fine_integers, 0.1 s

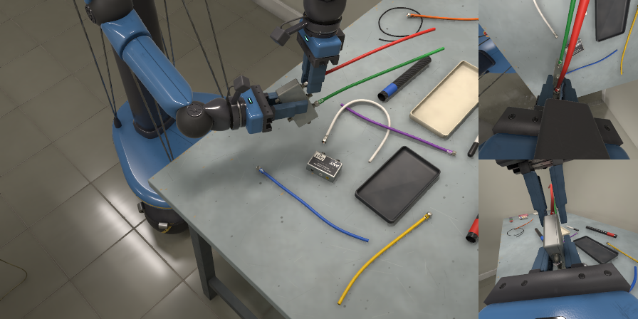R 562 -127 173, 60 80 -7, 80 -59 12, 24. L 573 -104 220, 6 -13 -99, 80 -59 13, 21. Base. Camera 876 -720 932, -35 44 -83, 79 61 -1
56210,-12742,17322,-17073,-9876,-16946,2402,57261,-10445,21960,26765,13423,-78,2142,0,0,0

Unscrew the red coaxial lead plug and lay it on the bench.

56175,-12777,17341,-17048,-9855,-16969,86,57325,-10397,21870,25834,11305,1232,2141,1,17,2
